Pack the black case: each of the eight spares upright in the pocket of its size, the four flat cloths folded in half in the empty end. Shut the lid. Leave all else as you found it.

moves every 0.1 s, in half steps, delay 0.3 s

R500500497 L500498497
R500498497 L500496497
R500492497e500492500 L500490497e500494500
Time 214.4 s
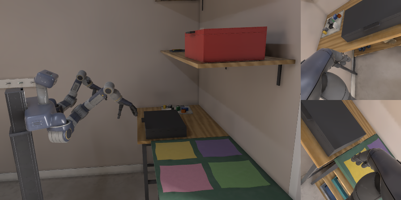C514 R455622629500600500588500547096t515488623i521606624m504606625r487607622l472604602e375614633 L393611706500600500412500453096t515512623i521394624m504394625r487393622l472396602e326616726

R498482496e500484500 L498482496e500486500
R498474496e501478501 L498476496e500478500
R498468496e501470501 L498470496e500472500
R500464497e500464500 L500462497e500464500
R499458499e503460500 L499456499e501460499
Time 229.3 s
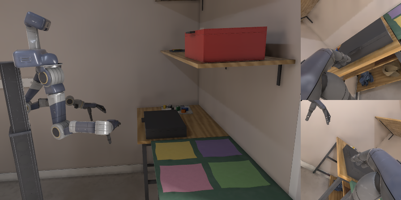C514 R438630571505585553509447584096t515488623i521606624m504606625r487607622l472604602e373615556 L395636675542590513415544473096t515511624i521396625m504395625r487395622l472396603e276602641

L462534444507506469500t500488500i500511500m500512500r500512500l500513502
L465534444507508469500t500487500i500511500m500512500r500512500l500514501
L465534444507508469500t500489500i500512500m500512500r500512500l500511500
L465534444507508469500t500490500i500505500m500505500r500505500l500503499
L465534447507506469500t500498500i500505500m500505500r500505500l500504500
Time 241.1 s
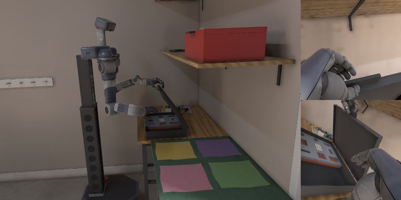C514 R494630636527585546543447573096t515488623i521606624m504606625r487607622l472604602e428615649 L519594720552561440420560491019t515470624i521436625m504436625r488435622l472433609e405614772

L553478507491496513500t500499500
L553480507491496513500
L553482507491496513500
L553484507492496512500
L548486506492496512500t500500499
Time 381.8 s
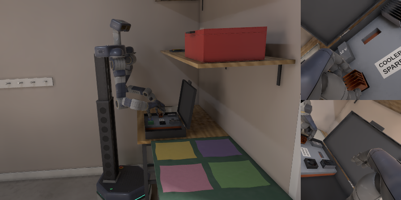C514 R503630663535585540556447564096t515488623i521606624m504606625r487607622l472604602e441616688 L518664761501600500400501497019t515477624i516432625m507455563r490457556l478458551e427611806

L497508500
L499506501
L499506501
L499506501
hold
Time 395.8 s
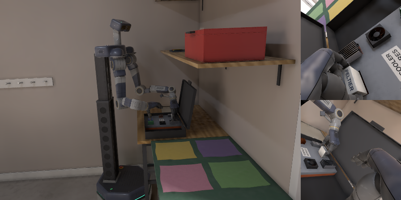C514 R503630663535585540556447564096t515488623i521606624m504606625r487607622l472604602e441616688 L544663740499600500493500600033t514487624i516422625m507455562r490457556l478458551e474612790

L499512501
L500498503
hold
hold
hold
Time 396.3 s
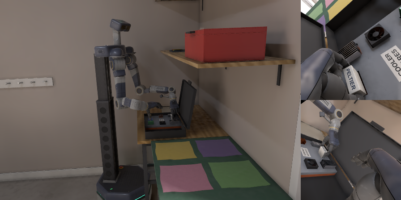C514 R503630663535585540556447564096t515488623i521606624m504606625r487607622l472604602e441616688 L544664739499600500493500600034t516487624i516422625m507455562r490457556l478458551e474612790

hold
hold
L499500501
L499496501
L499494501499500501500
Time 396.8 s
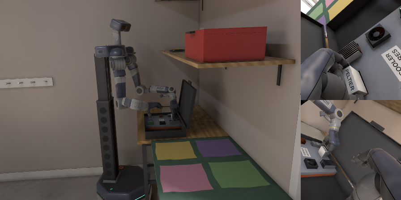C514 R503630663535585540556447564096t515488623i521606624m504606625r487607622l472604602e441616688 L544663740499600500493500600034t516487624i516422625m507455562r490457556l478458551e474612790

L501494501498502511500
L503494503497504519500
hold
hold
L497502500500500500500
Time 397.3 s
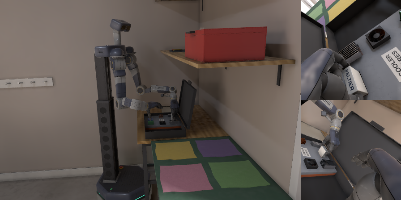C514 R503630663535585540556447564096t515488623i521606624m504606625r487607622l472604602e441616688 L544662740494600499494501600034t515487624i516422625m507455562r490457556l478458551e475611790

L497504500
L499504501
L499506501
L499508501
L499510501
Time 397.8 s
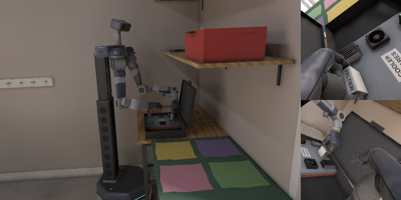C514 R503630663535585540556447564096t515488623i521606624m504606625r487607622l472604602e441616688 L544663740490600498495501600034t515487624i516422625m507455562r490457556l478458551e478610789

L499498501
L496496502
hold
hold
hold
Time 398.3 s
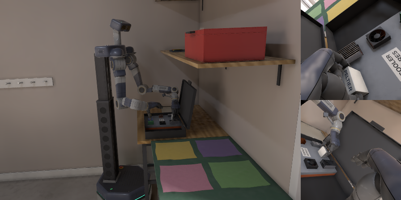C514 R503630663535585540556447564096t515488623i521606624m504606625r487607622l472604602e441616688 L545663740490600499495501600034t515487624i516422625m507455562r490457556l478458551e479610789

hold
L496498502
L496494502
L496492502
L496494502501500490500
L493496502501500482500
L493496502501500487500
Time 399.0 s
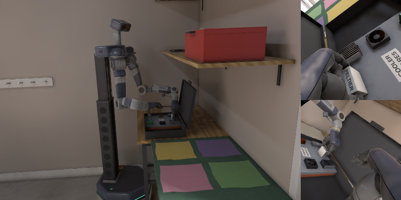C514 R503630663535585540556447564096t515488623i521606624m504606625r487607622l472604602e441616688 L544663739490600498495501600034t515487624i516422625m507455562r490457556l478458551e478610789

L496498502500500494500
hold
hold
hold
L499498501
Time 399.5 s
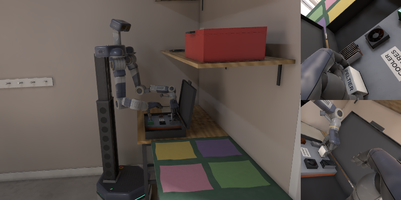C514 R503630663535585540556447564096t515488623i521606624m504606625r487607622l472604602e441616688 L543662740500600499495501600034t515487624i516422625m507455562r490457556l478458551e474612791

L499498501
hold
L501500501
L501502501
L499504501
L499504501
L497506500
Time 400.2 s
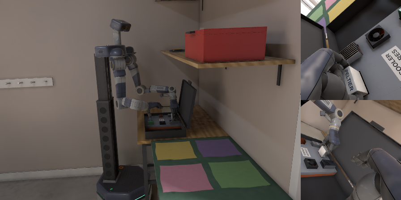C514 R503630663535585540556447564096t515488623i521606624m504606625r487607622l472604602e441616688 L544663740500600499495501600034t515487624i516422625m507455562r490457556l478458551e474612790

L499506501
L497508503
L499508501
L499508501
L499506501
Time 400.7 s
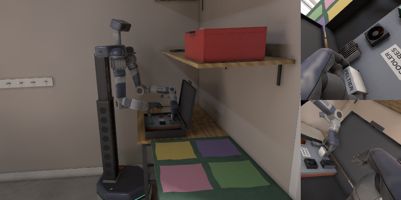C514 R503630663535585540556447564096t515488623i521606624m504606625r487607622l472604602e441616688 L544664740499600499495501600034t515487624i516422625m507455562r490457556l478458551e474612790

hold
L497500500
hold
hold
hold
